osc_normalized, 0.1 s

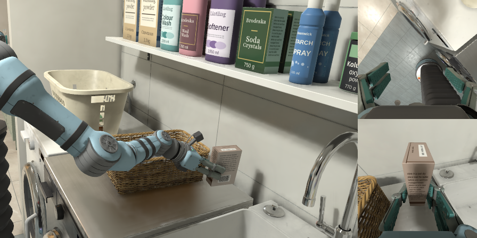R 445 -680 114, 54 -70 -47, -82 -56 -10, 39. L 552 211 209, 0 0 -100, 0 -100 0, 120. Camera -548 -740 580, 94 18 -30, 21 -97 8

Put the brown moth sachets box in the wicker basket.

[0.000, 0.027, 0.095, 0.063, -0.057, -0.070, 0.41, 0.000, 0.000, 0.000, 0.000, 0.000, 0.000, -1.00]
